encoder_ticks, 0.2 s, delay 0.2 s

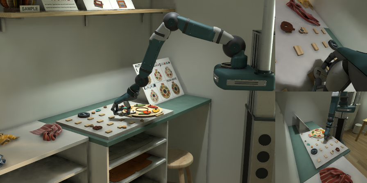R joints 6 63 97 -17 3, 651 -40 45, 0 3 -100, 99 -14 0, 15, tips 17 25 107, 18 67 108, 6 43 66. Torso joints 767. Base. Camera 355 1946 676, 10 -97 -24, -99 -10 0
2111,2764,3147,1859,2084,15,17,25,107,18,67,108,6,43,66,767,0,0,2048

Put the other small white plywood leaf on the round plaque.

2114,2769,3132,1871,2086,12,17,27,105,18,63,107,6,43,65,767,0,0,2048
